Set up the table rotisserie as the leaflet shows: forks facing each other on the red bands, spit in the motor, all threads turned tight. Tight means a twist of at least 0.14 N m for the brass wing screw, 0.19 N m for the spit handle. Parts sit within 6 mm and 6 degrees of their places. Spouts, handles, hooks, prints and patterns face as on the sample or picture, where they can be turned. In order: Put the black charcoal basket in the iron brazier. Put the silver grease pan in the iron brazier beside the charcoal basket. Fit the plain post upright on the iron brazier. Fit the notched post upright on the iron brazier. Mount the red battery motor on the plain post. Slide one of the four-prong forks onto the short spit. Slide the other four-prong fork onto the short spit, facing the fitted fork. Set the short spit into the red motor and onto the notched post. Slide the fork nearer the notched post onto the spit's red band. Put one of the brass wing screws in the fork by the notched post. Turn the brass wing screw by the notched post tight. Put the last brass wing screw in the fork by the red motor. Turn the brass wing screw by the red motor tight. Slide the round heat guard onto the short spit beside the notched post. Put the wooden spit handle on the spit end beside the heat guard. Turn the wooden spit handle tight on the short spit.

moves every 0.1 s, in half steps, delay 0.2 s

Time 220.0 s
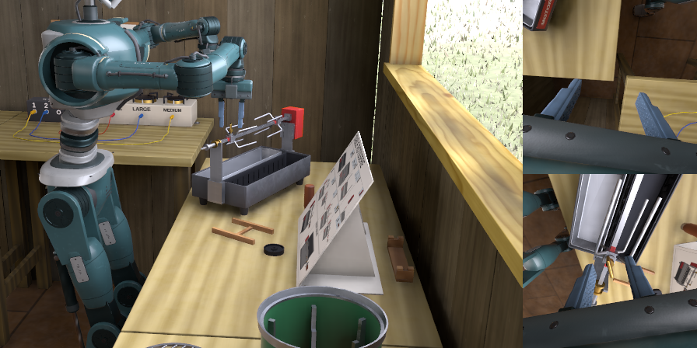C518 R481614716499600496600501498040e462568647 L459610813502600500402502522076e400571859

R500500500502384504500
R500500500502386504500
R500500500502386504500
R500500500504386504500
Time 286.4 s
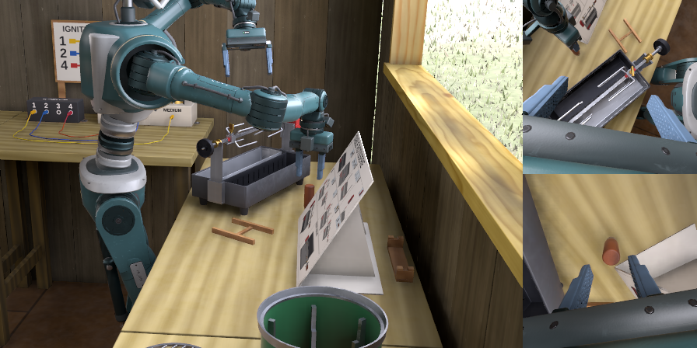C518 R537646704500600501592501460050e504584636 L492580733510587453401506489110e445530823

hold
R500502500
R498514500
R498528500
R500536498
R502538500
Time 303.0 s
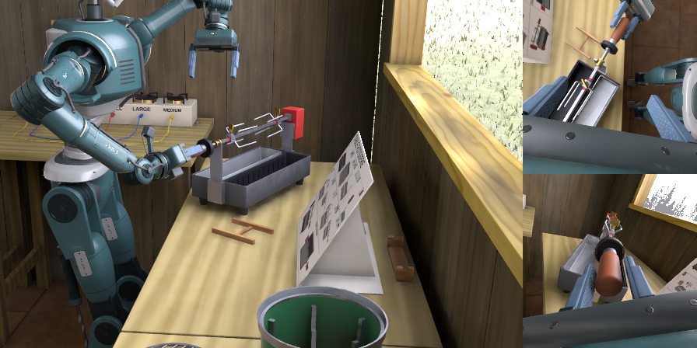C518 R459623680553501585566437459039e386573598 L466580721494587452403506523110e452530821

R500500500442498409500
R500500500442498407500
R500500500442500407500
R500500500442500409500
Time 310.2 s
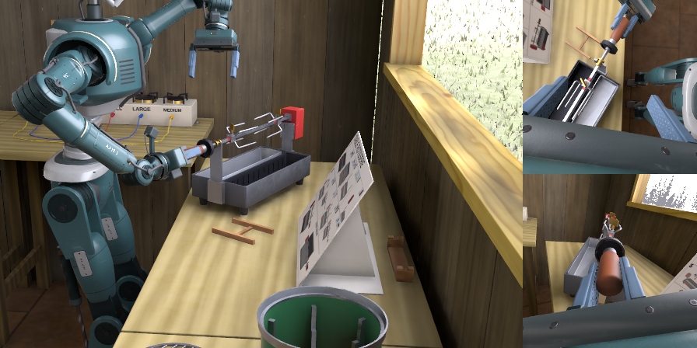C518 R459623680553499585576456452027e386573598 L466580721494587452403506523110e452530821

hold
hold
hold
hold
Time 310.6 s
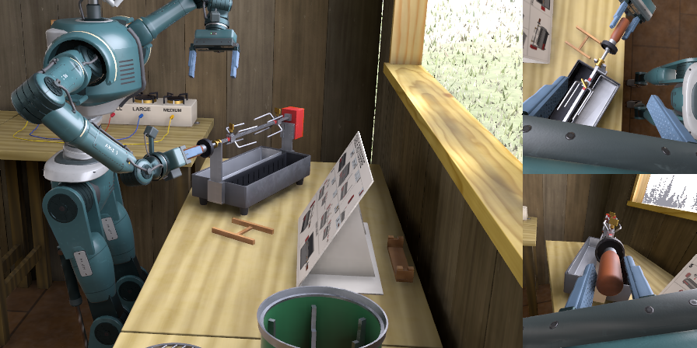C518 R459623680553500584576456452039e386573598 L466580721494587452403506523110e452530821

R500500500477500463500
R500500500454498425500
R500500500444498409500
R500500500444500409500
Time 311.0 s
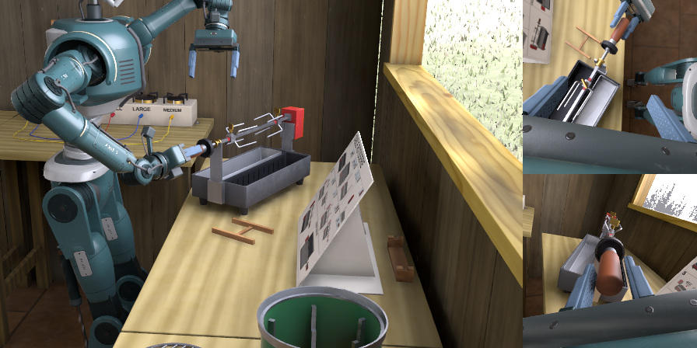C518 R459623680554500584566438458039e386572598 L466580721494587452403506523110e452530821

R500500500442500409500
R500500500442500409500
R500500500442498409500
R500500500442498409500
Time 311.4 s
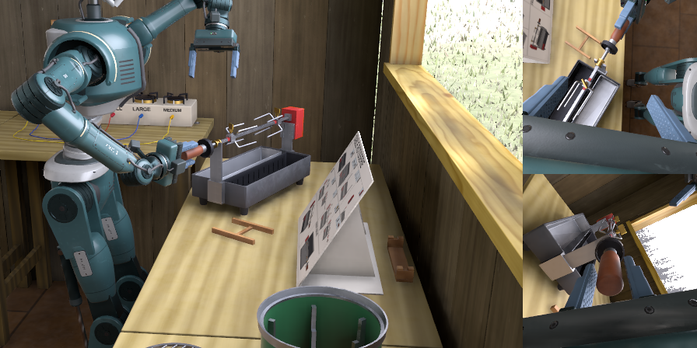C518 R459623680553500585518402489039e386573598 L466580721494587452403506523110e452530821

R500500500442500409500
R500500500442500409500
R500500500442498409500
R500500500442498407500
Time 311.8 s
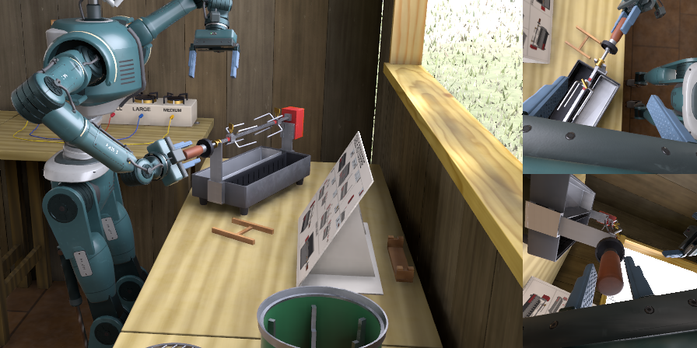C518 R459623680553500585447422534039e386572598 L466580721494587452403506523110e452530821

R500500500444500407500
R500500500444500409500
R500500500442500409500
R500500500442498409500
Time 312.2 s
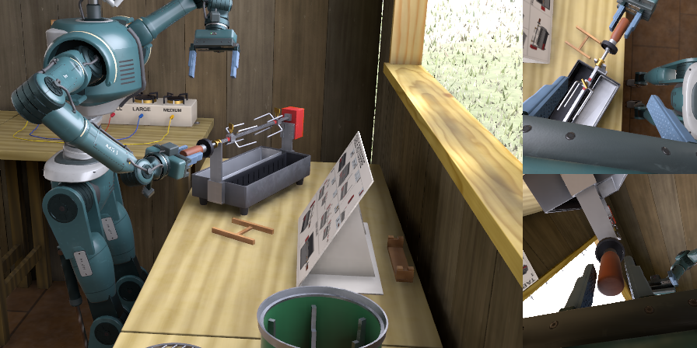C518 R459623680553500585416490553039e386573598 L466580721494587452403506523110e452530821

R500500500442498409500
R500500500442500409500
R500500500442500409500
R500500500442500409500
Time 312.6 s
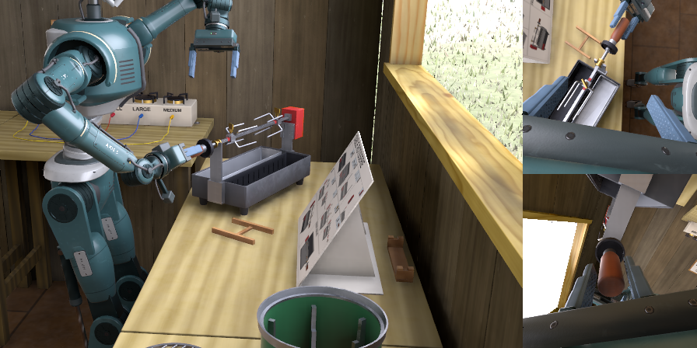C518 R459623680553500585434563541039e386572598 L466580721494587452403506523110e452530821

R500500500442498407500
R500500500442498407500
R500500500444498409500
R500500500444500409500
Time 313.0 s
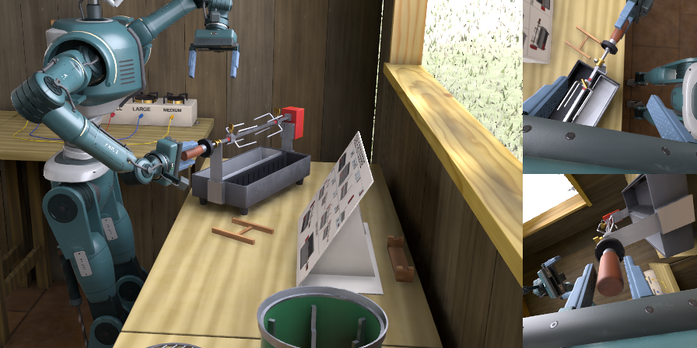C518 R459623680553500585492600504039e386572598 L466580721494587452403506523110e452530821

R500500500442500409500
R500500500442500407500
R500500500442498407500
R500500500442498409500
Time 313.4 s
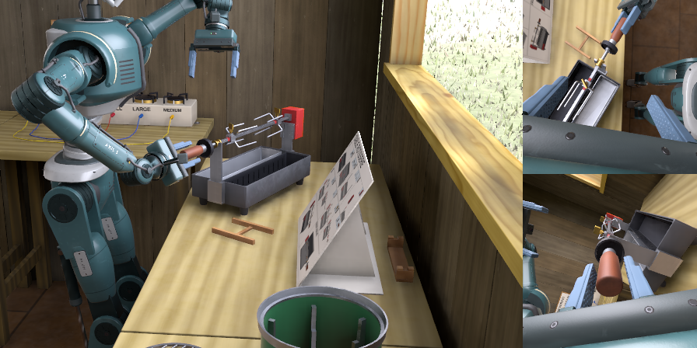C518 R459623680554501584554577465039e386572598 L466580721494587452403506523110e452530821

R500500500442500409500
R500500500448500415500
R500500500467498445500
hold
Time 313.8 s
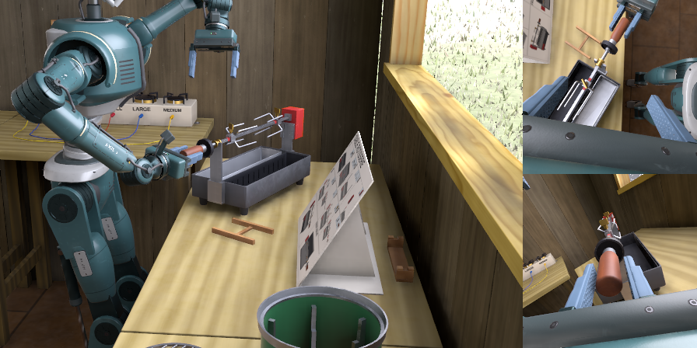C518 R459623680554500584583518447039e386572598 L466580721494587452403506523110e452530821

R500500500498500496500
hold
hold
R500500500500500502461
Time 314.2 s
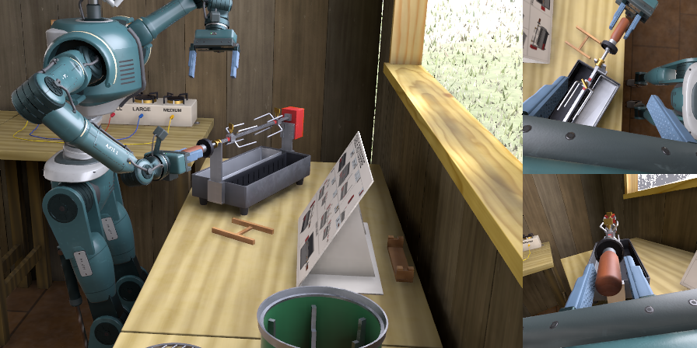C518 R459623680553500585584489447039e386572598 L466580721494587452403506523110e452530821

hold
hold
hold
hold
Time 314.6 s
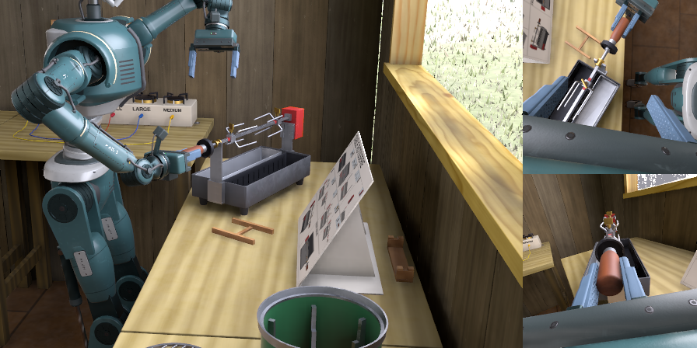C518 R459623680553500585584489447027e386572598 L466580721494587452403506523110e452530821

hold
R500500500523500537500
R500500500546500573500
R500500500556502589500
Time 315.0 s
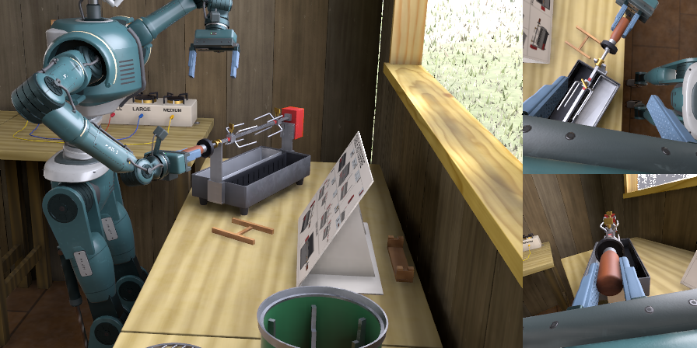C518 R459623680553500585584492447027e386572598 L466580721494587452403506523110e452530821

R500500500556502591500
R500500500558502593500
R502500500558502593500
R502500500556502593500
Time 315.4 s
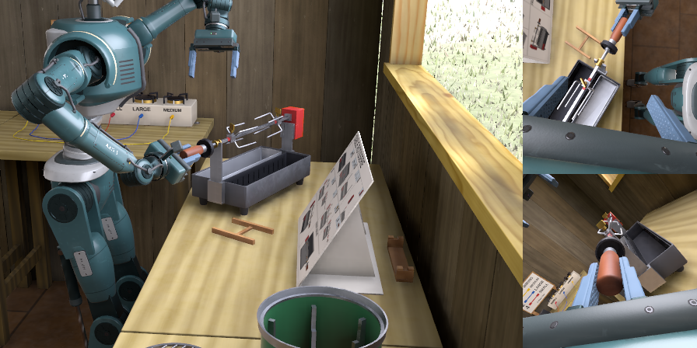C518 R459623680553500585571555456027e386572598 L466580721494587452403506523110e452530821

R502500500556502591500
R500500500556502593500
R500500500556502593500
R502502500556502593500
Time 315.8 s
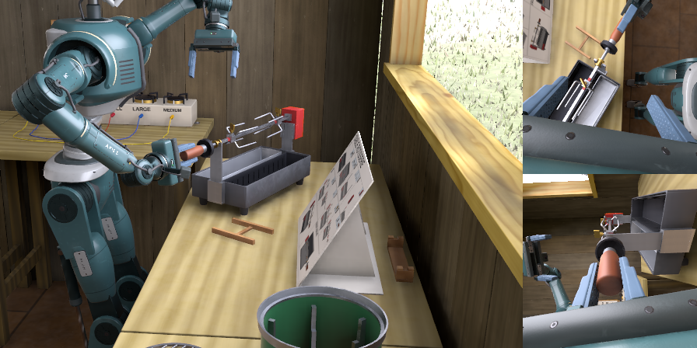C518 R459623680553499585508600496027e386573598 L466580721494587452403506523110e452530821

R502502498556502593500
R500502498556500593500
R500502500554500593500
R500502500554500593500
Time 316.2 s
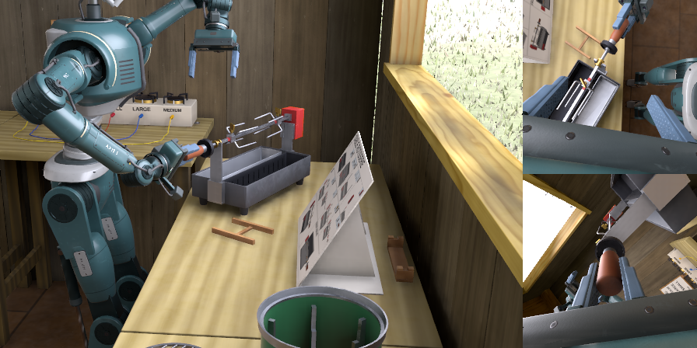C518 R459623680553499585446577535027e386573598 L466580721494587452403506523110e452530821

R500502500554500593500
R500502500556500593500
R500502500556500593500
R500502500556500593500
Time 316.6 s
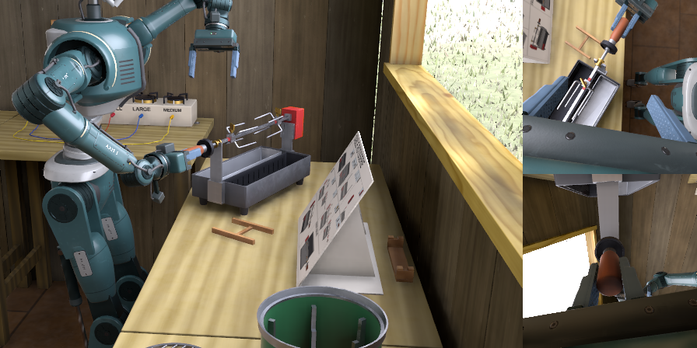C518 R459623680553499585416509553027e386573598 L466580721494587452403506523110e452530821

R500502500556500593500
R500502500556500593500
R500502500556500593500
R500502500556498593500
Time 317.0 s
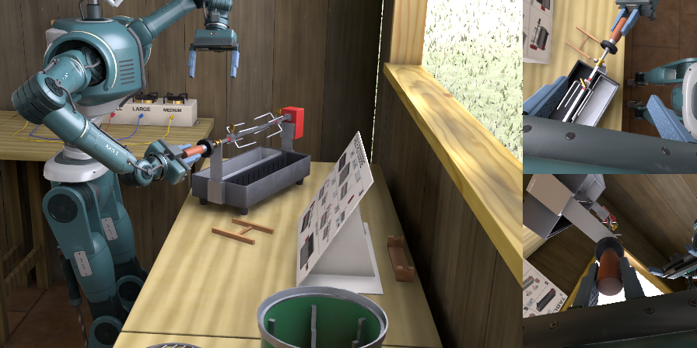C518 R459623680554499584436435540027e386573598 L466580721494587452403506523110e452530821

R500502500556498591500
R498502500556500591500
R498500500556500593500
R500500500556498593500
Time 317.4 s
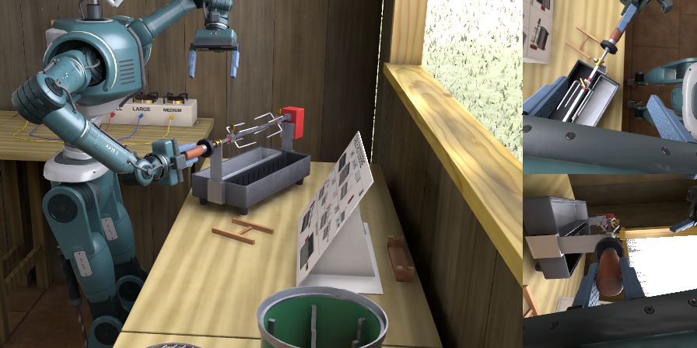C518 R459623680554499584485401508027e386573598 L466580721494587452403506523110e452530821

R500500500556498591500
R498500500556500591500
R498500500552500587500
R500500500533500557500
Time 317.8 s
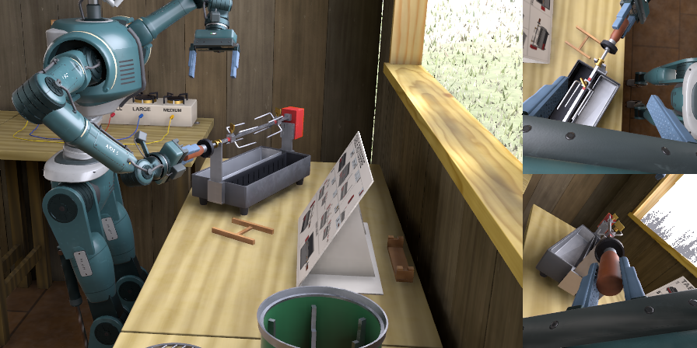C518 R459623680554500584555424465027e386573598 L466580721494587452403506523110e452530821

hold
R500500500502500504500
hold
hold
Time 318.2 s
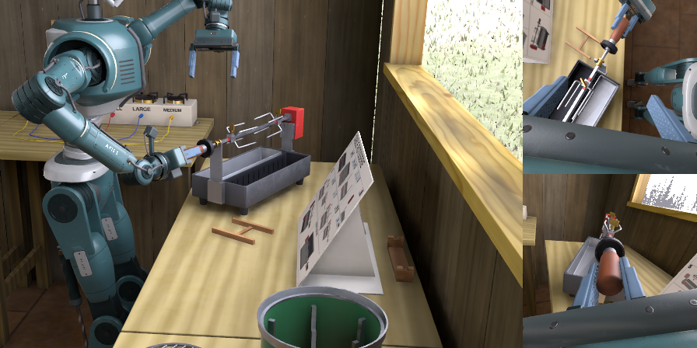C518 R459623680554500584575455452027e386572598 L466580721494587452403506523110e452530821

R500500500498500500512
hold
hold
hold
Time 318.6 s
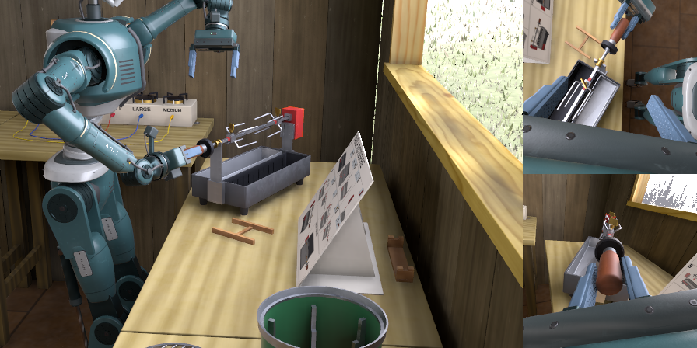C518 R459623680554500584575455452037e386572598 L466580721494587452403506523110e452530821

hold
hold
R500500500477498463500
R500500500454498425500
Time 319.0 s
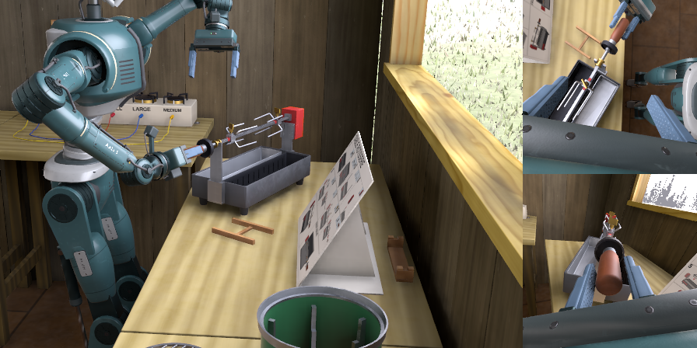C518 R459623680554500584575455452039e386572598 L466580721494587452403506523110e452530821

R500500500444500409500
R500500500444500409500
R500500500442498409500
R500500500442498409500
